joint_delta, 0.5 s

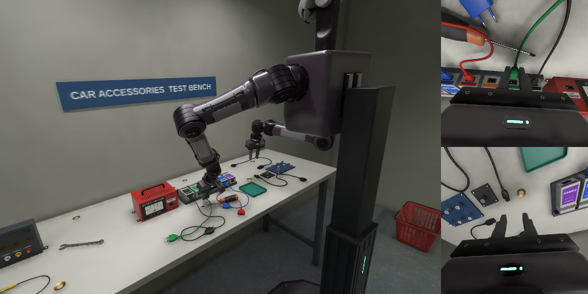R joints 13 3 -21 91 -27 -91 64, 520 -87 152, 23 -6 -97, 26 97 0, 34. L joints 57 59 -108 94 -18 -31 111, 472 301 42, 44 2 -90, -4 100 0, 18. Torso joints 944. Base. Camera -402 769 610, 80 -53 -29, -57 -82 -5

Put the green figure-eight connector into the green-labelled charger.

L502486511477487511502482 B500500500
